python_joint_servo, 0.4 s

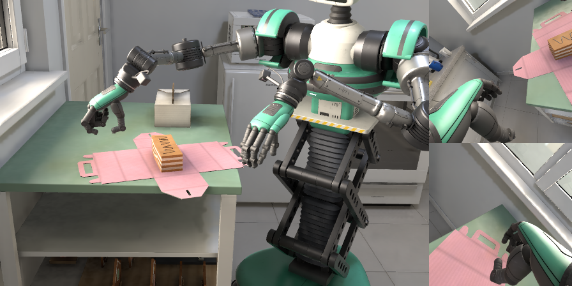R joints 77 51 -62 77 43 -76 58, 660 -386 89, 2 -1 -100, 83 -56 2, 20, tips 16 23 107, 17 71 108, 6 44 74, -10 40 67, -21 39 59. L joints 68 28 -59 107 40 -87 49, 528 15 95, -2 -1 -100, -97 25 2, 76, tips 15 -1 124, 21 -92 125, 4 -92 125, -12 -93 122, -28 -94 108. Torso joints 229. Base. Camera 1428 485 506, -78 -52 -36, -57 82 4
right.servo_j([1.348, 0.887, -1.084, 1.338, 0.748, -1.328, 1.008])
right.gripper.move(0.020)
right.move_thumb(0.016, 0.023, 0.107)
right.move_index(0.017, 0.071, 0.108)
right.move_middle(0.006, 0.044, 0.074)
right.move_ring(-0.010, 0.040, 0.067)
right.move_little(-0.021, 0.039, 0.059)
left.servo_j([1.187, 0.485, -1.030, 1.868, 0.700, -1.525, 0.855])
left.gripper.move(0.076)
left.move_thumb(0.015, -0.001, 0.124)
left.move_index(0.021, -0.092, 0.125)
left.move_middle(0.004, -0.092, 0.125)
left.move_ring(-0.012, -0.093, 0.122)
left.move_little(-0.028, -0.094, 0.108)
torso.move(0.229)
base.move(0.000, 0.000, 0.000)

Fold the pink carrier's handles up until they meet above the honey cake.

right.servo_j([1.360, 0.793, -1.086, 1.104, 0.729, -1.213, 0.920])
right.gripper.move(0.015)
right.move_thumb(0.016, 0.024, 0.106)
right.move_index(0.017, 0.068, 0.107)
right.move_middle(0.006, 0.044, 0.073)
right.move_ring(-0.010, 0.040, 0.065)
left.servo_j([1.270, 0.214, -1.080, 1.522, 0.721, -1.378, 0.674])
left.gripper.move(0.077)
left.move_thumb(0.015, 0.000, 0.124)
left.move_middle(0.004, -0.093, 0.125)
left.move_ring(-0.012, -0.094, 0.122)
